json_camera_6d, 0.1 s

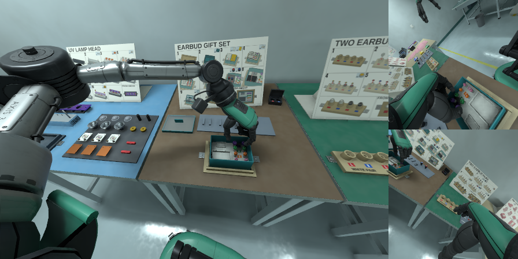R 484 134 80, 8 69 72, 15 -73 67, 96, tips 15 -12 123, 21 106 124, 4 106 125, -13 107 122, -28 104 102. L 139 33 414, 8 69 72, -89 -28 37, 25, tips 15 -19 125, 15 -75 125, 6 -43 74, -10 -41 66, -21 -39 60. Base. Camera 422, -8 -69 -72
{"right": {"position": [0.484, 0.134, 0.080], "rotation": [-0.985, -0.059, 0.161, 0.154, -0.725, 0.671], "gripper": 0.096, "thumb": [0.015, -0.012, 0.123], "index": [0.021, 0.106, 0.124], "middle": [0.004, 0.106, 0.125], "ring": [-0.013, 0.107, 0.122], "little": [-0.028, 0.104, 0.102]}, "left": {"position": [0.139, 0.033, 0.414], "rotation": [-0.455, 0.667, -0.589, -0.887, -0.282, 0.366], "gripper": 0.025, "thumb": [0.015, -0.019, 0.125], "index": [0.015, -0.075, 0.125], "middle": [0.006, -0.043, 0.074], "ring": [-0.010, -0.041, 0.066], "little": [-0.021, -0.039, 0.060]}, "base": [0.000, 0.000, 0.000]}

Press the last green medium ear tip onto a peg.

{"right": {"position": [0.484, 0.134, 0.080], "rotation": [-0.985, -0.059, 0.161, 0.154, -0.725, 0.671], "gripper": 0.096, "thumb": [0.015, -0.012, 0.123], "index": [0.021, 0.106, 0.124], "middle": [0.004, 0.106, 0.125], "ring": [-0.013, 0.107, 0.122], "little": [-0.028, 0.104, 0.102]}, "left": {"position": [0.140, 0.037, 0.418], "rotation": [-0.455, 0.668, -0.589, -0.887, -0.282, 0.366], "gripper": 0.025, "thumb": [0.015, -0.019, 0.125], "index": [0.015, -0.074, 0.125], "middle": [0.006, -0.044, 0.074], "ring": [-0.010, -0.041, 0.066], "little": [-0.021, -0.039, 0.060]}, "base": [0.000, 0.000, 0.000]}
